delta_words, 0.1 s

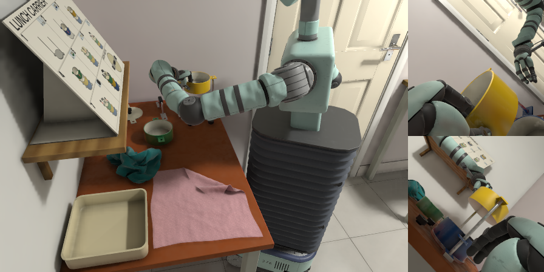R 169 711 1259, -69 70 -20, -67 -72 -19, 22, tips 13 22 105, 18 56 106, 4 56 105. L -59 580 1152, 24 92 32, -52 40 -75, 0, tips 13 -32 104, 17 -44 105, 4 -44 105. Base. Camera 753, 1 59 80, 100 -1 0

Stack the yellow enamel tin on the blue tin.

R right 0 close 1t500500500i499500499m500500500 L down 7 tipaway 0t501486495i500508497m500507496 B500500500
